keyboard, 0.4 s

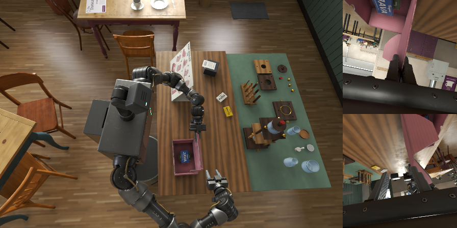R 297 1181 105, -7 71 71, -100 -4 -6, 50. L 236 1275 323, 2 41 -91, 100 3 4, 8. Base. Camera 2249, 4 92 38, 100 -4 0

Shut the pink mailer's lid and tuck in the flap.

R> a4 r18 w48 L> x8
